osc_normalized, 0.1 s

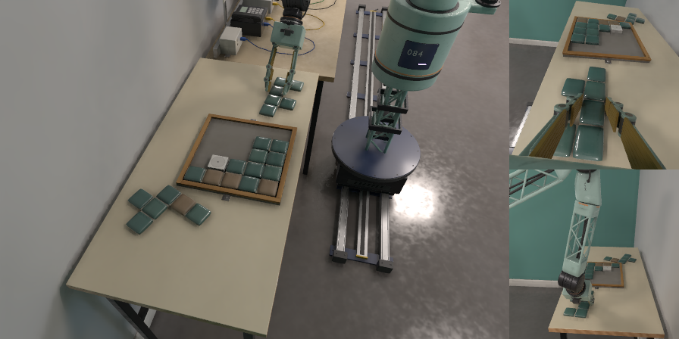R 356 -529 33, 64 -6 -76, -10 -100 0, 58. Base. Camera 1504 -342 915, -62 -15 -77, -23 97 -1

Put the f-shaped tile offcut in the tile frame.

[0.000, -0.002, 0.038, 0.000, 0.000, 0.000, 0.49, 0.000, 0.000, 0.000]
